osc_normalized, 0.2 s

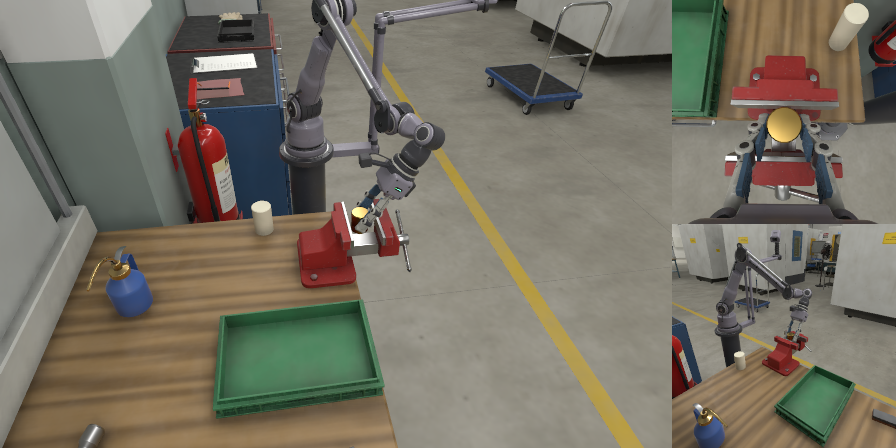R 421 90 948, 0 -56 -83, -100 0 0, 39. Camera 1154 -77 1555, -76 11 -64, 15 99 0

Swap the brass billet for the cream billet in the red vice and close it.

[-0.002, 0.011, 0.195, 0.000, 0.000, 0.000, 0.46]
